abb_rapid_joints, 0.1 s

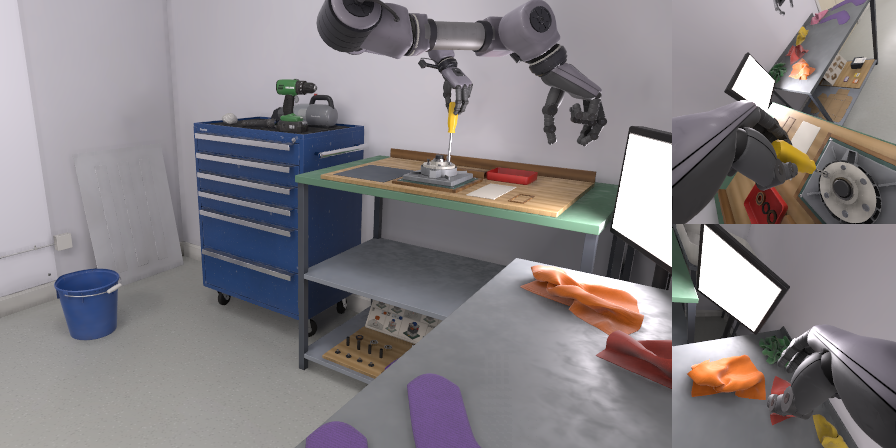R joints -21 28 115 11 -57 26, 380 -400 1120, 0 0 -100, 98 -18 0, 41, tips 15 19 124, 23 75 126, 5 75 125, -11 40 66, -27 38 59. L joints 9 32 86 65 -83 -75, 452 389 1106, 4 4 -100, -32 95 2, 20, tips 15 -29 124, 22 -64 125, 5 -62 125, -12 -43 56, -28 -40 50. Torso joints 795. Base. Camera -207 -1330 1243, 15 95 -29, 99 -15 1
T_ROB_R: MoveAbsJ [-21.3,28.0,114.5,10.8,-56.7,25.8], vmax, fine, tool0;
T_ROB_R: g_MoveTo 41.4;
T_ROB_R: Set_thumb [14.9,18.5,124.5];
T_ROB_R: Set_index [23.0,74.9,125.7];
T_ROB_R: Set_middle [5.0,75.0,125.4];
T_ROB_R: Set_ring [-11.3,40.1,66.0];
T_ROB_R: Set_little [-27.0,37.5,59.4];
T_ROB_L: MoveAbsJ [8.7,32.2,86.5,65.4,-82.8,-75.0], vmax, fine, tool0;
T_ROB_L: g_MoveTo 19.5;
T_ROB_L: Set_thumb [14.9,-28.6,124.3];
T_ROB_L: Set_index [22.0,-64.1,125.4];
T_ROB_L: Set_middle [5.0,-62.0,125.0];
T_ROB_L: Set_ring [-11.8,-42.8,55.7];
T_ROB_L: Set_little [-27.7,-40.1,50.5];
Set_torso [794.5];
Set_base [0.0,0.0,0.0];

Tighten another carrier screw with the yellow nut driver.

T_ROB_R: MoveAbsJ [-21.2,27.9,114.5,10.6,-56.7,25.7], vmax, fine, tool0;
T_ROB_R: g_MoveTo 41.7;
T_ROB_R: Set_thumb [14.5,18.4,124.8];
T_ROB_R: Set_index [23.3,75.1,125.7];
T_ROB_R: Set_middle [5.0,75.7,125.4];
T_ROB_R: Set_ring [-11.4,40.1,66.1];
T_ROB_R: Set_little [-27.3,37.4,59.1];
T_ROB_L: MoveAbsJ [-1.6,32.0,97.9,52.6,-64.7,-41.7], vmax, fine, tool0;
T_ROB_L: g_MoveTo 4.9;
T_ROB_L: Set_thumb [20.1,-65.8,107.6];
T_ROB_L: Set_index [20.0,-40.2,115.7];
T_ROB_L: Set_middle [5.0,-49.2,118.6];
T_ROB_L: Set_ring [-11.7,-42.8,55.6];
T_ROB_L: Set_little [-27.5,-40.2,50.4];
Set_base [0.1,0.0,0.0];
